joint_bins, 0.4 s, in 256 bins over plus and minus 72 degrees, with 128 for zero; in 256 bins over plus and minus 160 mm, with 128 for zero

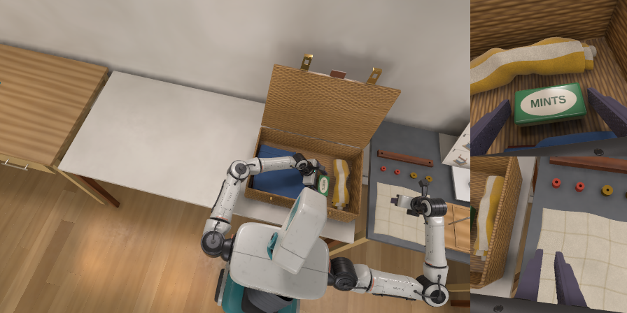R joints 140 91 -109 107 -89 98 17, 413 -492 215, 38 -1 -93, -3 -100 0, 20. L joints 90 -2 -103 64 -59 43 -40, 495 -215 37, -2 -66 -75, -100 3 0, 128. Torso joints 256. Base. Camera -113 155 1412, 43 7 -90, 21 -98 3

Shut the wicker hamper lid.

128 128 128 128 128 128 128 39 136 137 131 139 130 133 132 255 128 128 128 128
